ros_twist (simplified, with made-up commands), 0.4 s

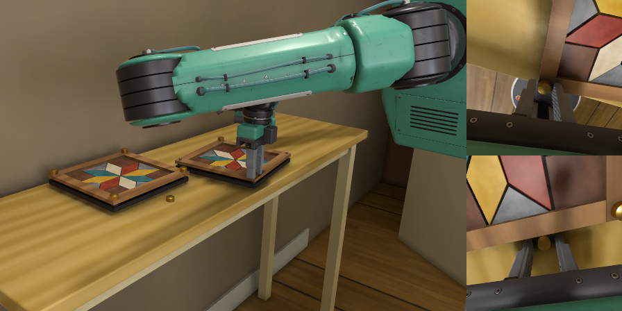R 580 -30 874, 0 0 -100, 99 16 0, 32. L 410 184 906, 0 0 -100, 20 -98 0, 25. Base. Camera -171 976 1280, 60 -73 -33, -76 -64 4

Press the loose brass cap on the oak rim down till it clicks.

right_twist: {linear: {x: 0.000, y: 0.000, z: 0.000}, angular: {x: 0.00, y: 0.00, z: 0.00}}
right_gripper: {position: 0.032}
left_twist: {linear: {x: 0.000, y: 0.001, z: 0.032}, angular: {x: 0.00, y: 0.00, z: 0.00}}
left_gripper: {position: 0.025}
cmd_vel: {linear: {x: 0.000, y: 0.000}, angular: {z: 0.000}}
